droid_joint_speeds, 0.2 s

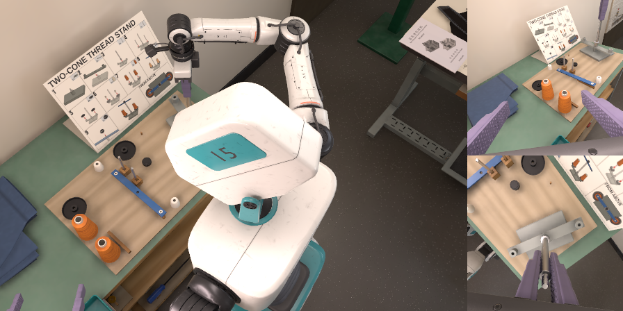R joints 105 54 -95 93 -81 97 5, 484 -304 249, 0 0 -100, 58 -82 0, 16. L joints -14 52 57 119 -71 94 -33, 366 375 317, 56 -63 -54, -75 -67 1, 128. Torso joints 393. Base. Camera -78 318 1334, 25 -41 -88, -84 -54 1

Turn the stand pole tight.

[0.00, -0.03, 0.00, -0.03, 0.01, 0.02, 0.78, 0.95, 0.00, 0.00, 0.00, 0.00, 0.00, 0.00, 0.00, 0.00, 0.000, 0.000, 0.000, 0.00]
